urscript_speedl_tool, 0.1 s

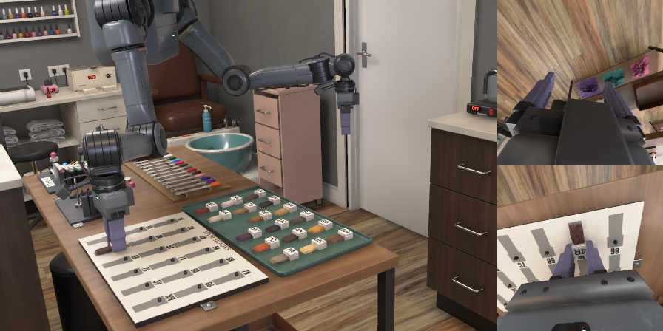R -313 486 1066, 0 100 0, -50 0 87, 25. L 295 455 1811, 0 100 0, -14 0 -99, 94. Base. Camera 511, -2 30 95, 100 7 0

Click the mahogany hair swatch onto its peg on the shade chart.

speedl(in_tool([0.000, 0.000, 0.000, 0.00, 0.00, 0.00]), a=5) # right
rq_move(144) # right
speedl(in_tool([0.000, 0.000, 0.000, 0.00, 0.00, 0.00]), a=5) # left
rq_move(0) # left
set_base([0.000, 0.000, 0.00])
